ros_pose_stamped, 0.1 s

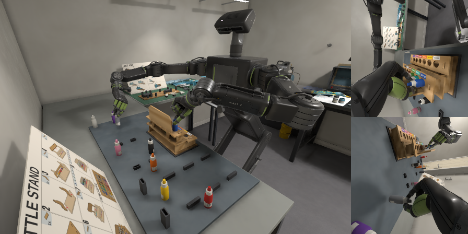R 620 -296 908, 55 16 -82, -28 96 0, 5, tips 15 32 124, 16 60 125, 7 44 67, -10 41 59, -21 40 54. L 470 55 959, 46 -34 -82, 57 82 -1, 6, tips 15 -31 124, 16 -60 126, 7 -45 62, -10 -43 56, -22 -42 51. Base. Camera 850 588 1283, -53 -74 -42, -81 59 -1
right_pose: {position: {x: 0.6202, y: -0.2959, z: 0.9076}, orientation: {x: -0.135, y: 0.944, z: 0.042, w: 0.299}}
right_gripper: {position: 0.0054}
right_thumb: {thumb_x: 0.0151, thumb_y: 0.0318, thumb_z: 0.1240}
right_index: {index_x: 0.0162, index_y: 0.0602, index_z: 0.1254}
right_middle: {middle_x: 0.0066, middle_y: 0.0442, middle_z: 0.0672}
right_ring: {ring_x: -0.0099, ring_y: 0.0405, ring_z: 0.0594}
right_little: {little_x: -0.0214, little_y: 0.0399, little_z: 0.0540}
left_pose: {position: {x: 0.4695, y: 0.0548, z: 0.9595}, orientation: {x: 0.284, y: 0.911, z: -0.097, w: 0.284}}
left_gripper: {position: 0.0062}
left_thumb: {thumb_x: 0.0150, thumb_y: -0.0314, thumb_z: 0.1241}
left_index: {index_x: 0.0160, index_y: -0.0601, index_z: 0.1256}
left_middle: {middle_x: 0.0065, middle_y: -0.0451, middle_z: 0.0622}
left_ring: {ring_x: -0.0104, ring_y: -0.0426, ring_z: 0.0557}
left_little: {little_x: -0.0221, little_y: -0.0421, little_z: 0.0511}
base: {forward: 0.0000, left: 0.0000, turn_left: 0.000}

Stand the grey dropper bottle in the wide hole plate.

right_pose: {position: {x: 0.5863, y: -0.2684, z: 0.9363}, orientation: {x: -0.160, y: 0.940, z: 0.050, w: 0.297}}
right_gripper: {position: 0.0000}
right_thumb: {thumb_x: 0.0162, thumb_y: 0.0438, thumb_z: 0.1210}
right_index: {index_x: 0.0173, index_y: 0.0491, index_z: 0.1221}
right_middle: {middle_x: 0.0066, middle_y: 0.0442, middle_z: 0.0642}
right_ring: {ring_x: -0.0099, ring_y: 0.0415, ring_z: 0.0564}
right_little: {little_x: -0.0214, little_y: 0.0409, little_z: 0.0520}
left_pose: {position: {x: 0.4684, y: 0.0549, z: 0.9466}, orientation: {x: 0.282, y: 0.911, z: -0.097, w: 0.286}}
left_gripper: {position: 0.0000}
left_thumb: {thumb_x: 0.0165, thumb_y: -0.0420, thumb_z: 0.1214}
left_index: {index_x: 0.0175, index_y: -0.0496, index_z: 0.1224}
left_ring: {ring_x: -0.0101, ring_y: -0.0424, ring_z: 0.0557}
left_little: {little_x: -0.0217, little_y: -0.0421, little_z: 0.0512}
